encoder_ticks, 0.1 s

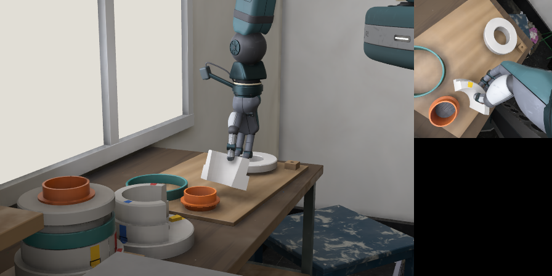R joints 58 58 109 13 63, 314 -343 87, 32 51 -80, -42 -68 -60, 13, tips 16 33 123, 21 62 124, 4 59 125. Torso joints 785. Base. Camera 471 835 404, -8 -97 -22, -100 8 0
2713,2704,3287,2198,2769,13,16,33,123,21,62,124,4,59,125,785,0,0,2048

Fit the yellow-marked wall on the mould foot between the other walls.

2711,2700,3292,2197,2776,0,16,42,121,21,57,122,4,53,122,785,0,0,2048
